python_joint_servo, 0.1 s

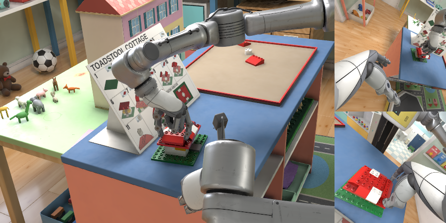R joints 81 25 -63 56 115 -105 -103, 671 -66 79, 0 -3 -100, -90 43 -1, 38, tips 12 13 134, 17 86 135, 7 48 68, -11 46 60. L joints 51 69 -41 75 -62 80 -157, 603 299 176, -53 -63 -57, -83 25 50, 104, tips 9 10 133, 25 -112 135, 6 -113 135, -11 -113 131. Torso joints 598. Base. Camera 719 974 716, -3 -88 -48, -100 7 -7
right.servo_j([1.419, 0.442, -1.108, 0.974, 2.012, -1.834, -1.806])
right.gripper.move(0.038)
right.move_thumb(0.012, 0.013, 0.134)
right.move_index(0.017, 0.086, 0.135)
right.move_middle(0.007, 0.048, 0.068)
right.move_ring(-0.011, 0.046, 0.060)
left.servo_j([0.882, 1.199, -0.720, 1.311, -1.079, 1.405, -2.743])
left.gripper.move(0.104)
left.move_thumb(0.009, 0.010, 0.133)
left.move_index(0.025, -0.112, 0.135)
left.move_middle(0.006, -0.113, 0.135)
left.move_ring(-0.011, -0.113, 0.131)
torso.move(0.598)
base.move(0.000, 0.000, 0.000)

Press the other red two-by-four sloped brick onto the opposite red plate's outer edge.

right.servo_j([1.410, 0.435, -1.110, 0.966, 2.003, -1.829, -1.814])
right.gripper.move(0.023)
right.move_thumb(0.012, 0.045, 0.127)
right.move_index(0.020, 0.055, 0.128)
left.servo_j([0.883, 1.197, -0.721, 1.308, -1.080, 1.406, -2.744])
